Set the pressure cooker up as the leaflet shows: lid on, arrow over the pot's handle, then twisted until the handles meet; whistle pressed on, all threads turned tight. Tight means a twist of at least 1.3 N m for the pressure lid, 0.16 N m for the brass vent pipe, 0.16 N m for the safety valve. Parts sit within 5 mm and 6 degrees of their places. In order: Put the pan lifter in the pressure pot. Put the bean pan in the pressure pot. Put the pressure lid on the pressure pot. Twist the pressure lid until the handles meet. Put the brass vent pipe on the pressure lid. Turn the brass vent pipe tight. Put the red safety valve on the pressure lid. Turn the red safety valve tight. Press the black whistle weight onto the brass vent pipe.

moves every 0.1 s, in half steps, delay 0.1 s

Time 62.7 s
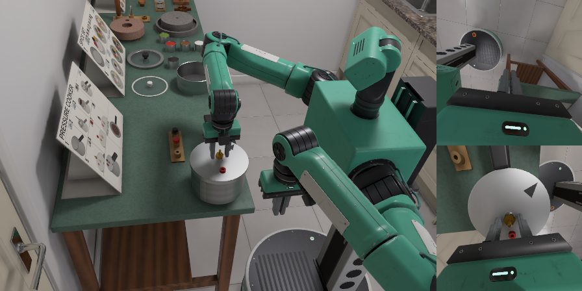C542 R511717475500600500591500542037e507672567 L545684394500600500402500482004e593642316

R502500500500388500500e497514497
R502498500498388500500
R501498502498388500500
R501500502500386500500e497516495
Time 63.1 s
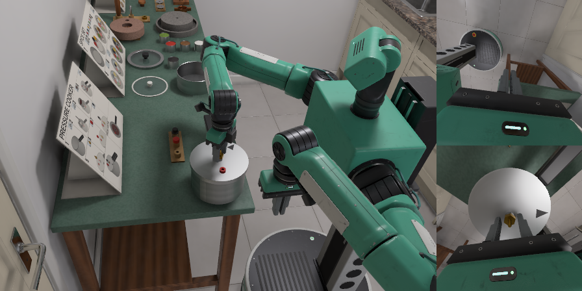C542 R511717475500600500530500595037e506676567 L545684394500600500402500482004e593642316

R502500500500386500500
R502498500500388500500
R503498503500388500500e499510498
R503498503500392500500
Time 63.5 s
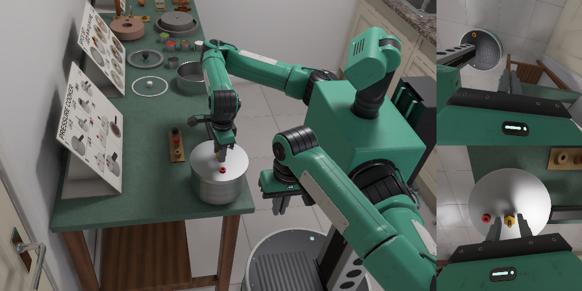C542 R511717475500600500449500586037e506678566 L545684394500600500402500482004e593642316

R502498500500412500500
R502500500500436500500
R501500502500464500500
R501498502
